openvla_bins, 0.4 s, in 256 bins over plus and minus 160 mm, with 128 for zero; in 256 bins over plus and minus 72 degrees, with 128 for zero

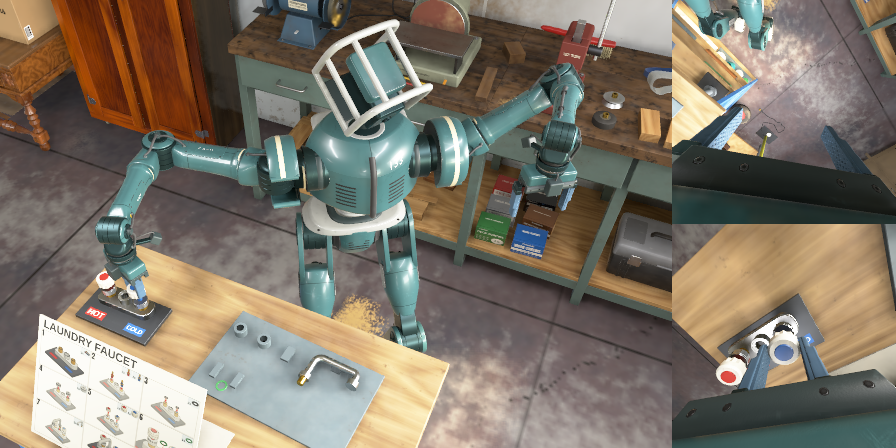R -498 157 1606, 1 68 73, 71 51 -48, 40. L 468 -39 1499, 1 69 72, 98 -13 12, 110. Base. Camera 1384, -1 -69 -72

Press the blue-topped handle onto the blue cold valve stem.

128 133 134 128 128 128 3 128 128 128 128 128 128 255 128 128 128
